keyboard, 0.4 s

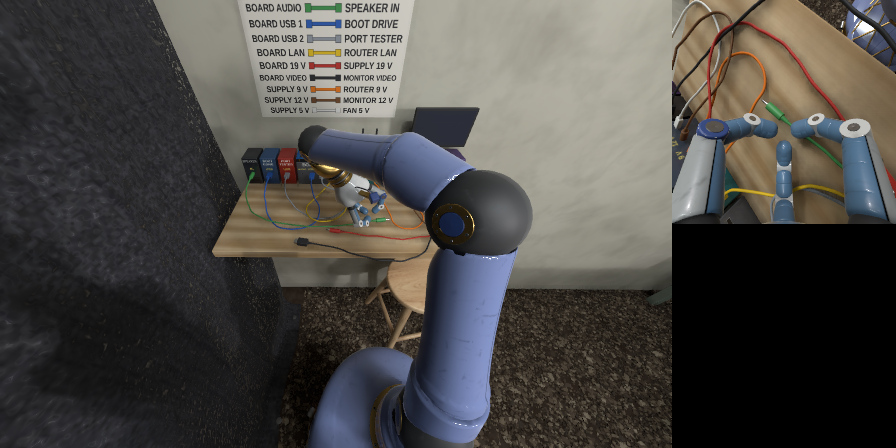R 95 412 463, 54 84 8, -83 55 -12, 18, tips 0 -16 132, 14 9 132, -15 9 132. Base. Head 0 44. Camera 440, 0 69 72, 100 0 0

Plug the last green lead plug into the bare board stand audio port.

> d14 f24 w2 x3 thumb 0 2 0 index -2 -2 0 middle 2 -1 0
